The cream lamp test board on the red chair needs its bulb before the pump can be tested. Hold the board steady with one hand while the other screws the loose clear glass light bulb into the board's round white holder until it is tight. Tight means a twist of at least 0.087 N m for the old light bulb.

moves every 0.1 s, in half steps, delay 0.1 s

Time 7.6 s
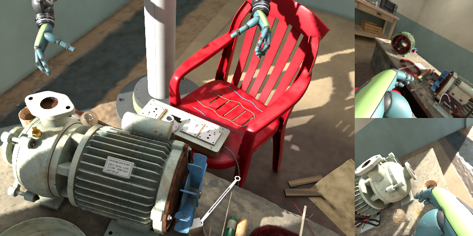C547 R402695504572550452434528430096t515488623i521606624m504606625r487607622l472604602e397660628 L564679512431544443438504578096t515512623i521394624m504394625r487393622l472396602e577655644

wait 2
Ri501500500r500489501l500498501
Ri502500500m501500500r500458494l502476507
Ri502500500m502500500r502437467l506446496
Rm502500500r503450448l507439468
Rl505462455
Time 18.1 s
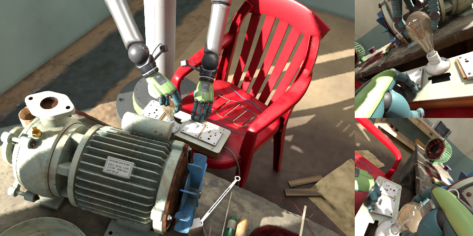C547 R498733487512599489568484429053t515512624i524581626m506579625r490543556l478542551e438639565 L524761504481595475507527596034t515478624i521429626m504428625r488427622l472426609e548658591

R498504502502512500500e490484485 Lm499502500
R500504504502508500500e493492493 L499512508
R500504504502510500500e492504503 Li501495501
R500502504500512500500e491512511
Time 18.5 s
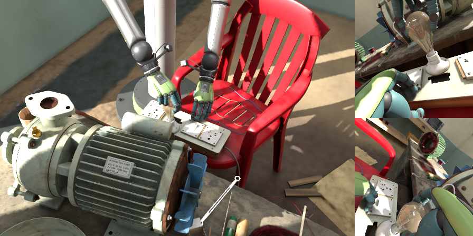C547 R498733488513599489561484422053t514512624i524581626m506579625r490543556l478542551e436637563 L524761504481595475507527596034t515478624i521429625m504428625r488427622l472426609e548658591

R500502502500512502500e494518517
R500502500500512502500 Li501494501
R500502500500516500500
R500502500500522500500e510530535 Lm500503501
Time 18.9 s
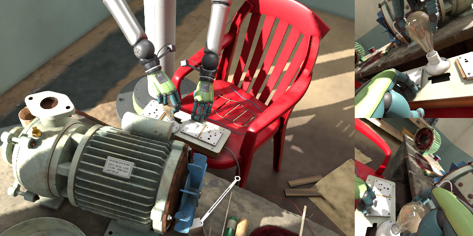C547 R498733488511599488555484418053t514512624i524581626m506580625r490543556l478542551e436642567 L524761504481595475507527596034t515478624i521429625m504428625r488427622l472426609e548658591

R500502500500530500500e515528533
R498504500500536502500e519520528
R498502500500538502500e522514522 Li501493501
R500502500500538500500e525506511
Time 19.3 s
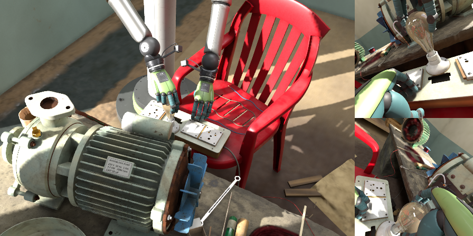C547 R498733488508599486535484408053t514512624i524581626m506580625r490543556l478542551e439646573 L524761504481595475507527596034t515478624i521429625m504428625r488427622l472426609e548658591

R500504500500538500500e528496501
R502502500500540500500e534490494
R502502500500538500500t503511499e543484491
R506502499500536502500e555476490 Lm499502501
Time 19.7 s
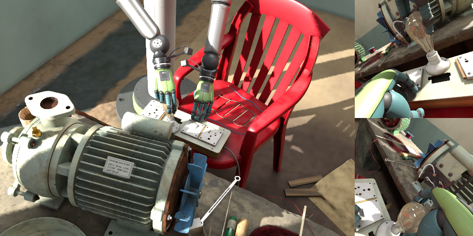C547 R498733488504599484508483402053t513512624i524580626m506580625r490543556l478542551e446644572 L524761504481595475507527596034t515478624i521429625m504428625r488427622l472426609e548658591

R506502497500528500500e552478493
R504500498500514500500t506511500i499494499
Li501492500
hold
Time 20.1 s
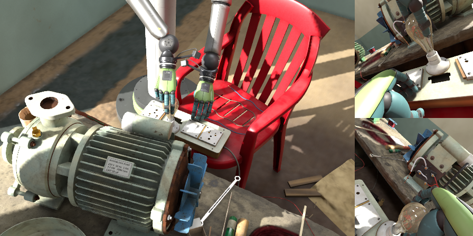C547 R499734488501599483492483402052t512512624i524579625m506579625r490543556l478542551e453641572 L524761504481595475507527596035t515478624i521429625m504428625r488427622l472426609e548658591

Li501492501
Rt505508499i499496499m500496499
Rt501502500i500499500m500499500
Rt500499500i500501500m500501500 Lm500503501
Rt500499500i500501500m500501500
Rt500498500i500502500m500502500 Li500493501
Rt500498500i500502500m500502500
Rt500494500i500507500m500507500r500499502l500499501
Rt501495500r500498504l500498504
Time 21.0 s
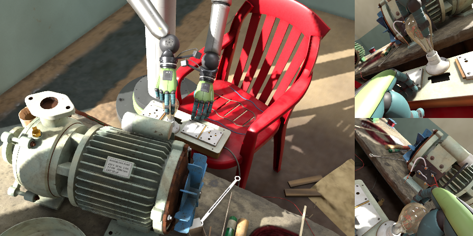C547 R499733488501599483492483402061t512508624i524584625m506584626r490543556l478542551e453641572 L524761504481595475507527596035t515478624i521428625m504427625r488427622l472426609e548658591

Rt502497500r500497505l501498506 Lm500504501
Rr500499506l500500504
R500496500t501497500i500503500m500503500l501500502 L497510508t500504500i500490501m500500501r500497500l500497500
R498474504t501491500i500509500m500509500r500501503l500500502e447510491 L495498511t500509500i500483500m500494501r500491500l500491500
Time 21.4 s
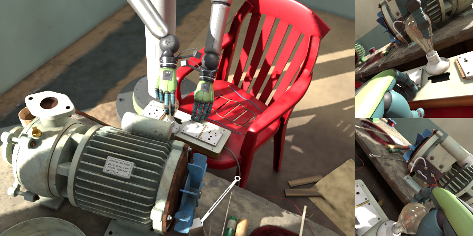C547 R499733488501599483492483402069t514505624i524589625m506589626r490541563l478540556e452642572 L524761504481595475507527596037t515479624i521427626m504427626r488427622l472425609e548658591

R493450509t501487500i499510501m500513500r500500502e414510483 L495484511t500512500i500478499m500490501r500488500l500489500
R486434516498494500500r500500502l500500502e396508487 L494462503i501481498m500489500l500492500
R480424520494486501500i500505500e389506494 L498446496i501492499m500494499l500496500
R474430521488478499500r500499501e391500497 L502444500i500506500
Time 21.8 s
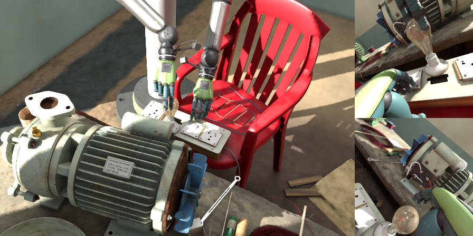C547 R496719491501598481496481402094t515492624i523600626m506602626r490541565l478540558e431644569 L523754505481596477507524597065t515490624i521405625m504415626r488415622l472414609e552662603

R470440517486470499500l501500501 L502444500i500510501
R467450515486470501500 L502448500
R467456513486474501500l501499501 L500454500
R471466513488478499500 L500464500
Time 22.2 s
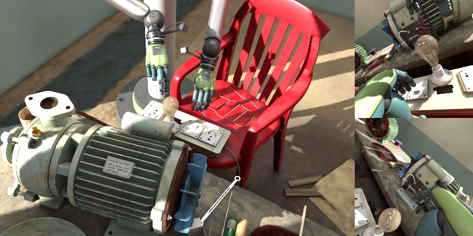C547 R490709494505596472514471405095t515492624i524602626m506602626r490540566l479540559e410642569 L524744505481596477507524597060t515491624i521415625m504416626r488415622l472413609e552663612

R475474511490482499500 L500472500
R486486505496490500500 L500484500
hold
hold
